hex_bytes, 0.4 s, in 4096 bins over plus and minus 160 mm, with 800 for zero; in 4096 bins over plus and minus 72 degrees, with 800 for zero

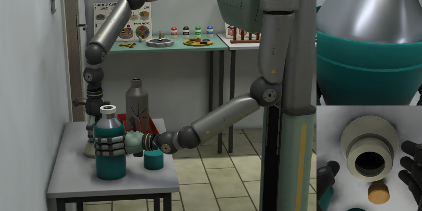R -246 721 1848, 0 100 0, 28 0 96, 85, tips 0 -52 145, 23 50 147, 0 51 147, -23 50 146. L -191 675 1666, -93 9 35, 35 0 94, 92, tips 0 56 145, 23 -54 147, 0 -54 147, -23 -55 146. Base. Camera 801, -1 31 95, 100 2 0

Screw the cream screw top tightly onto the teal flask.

7F87F985B80080080054780080080080080080080080080080080080080080080080080080062A800800800800800800800800800800800800800800800
